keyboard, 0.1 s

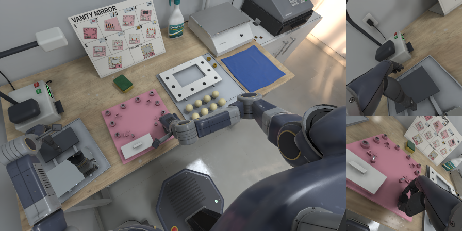R -6 701 264, 1 100 -3, -50 3 87, 11, tips 17 28 124, 15 64 125, 6 45 63, -10 43 56, -22 41 51. L -484 671 207, 1 100 0, 64 0 -77, 96, tips 15 12 123, 21 -106 124, 4 -106 125, -13 -107 122, -28 -104 102. Base. Camera 1611, 3 90 44, 100 -3 0

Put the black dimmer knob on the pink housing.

R> x11 thumb -1 -9 4 index -2 9 4
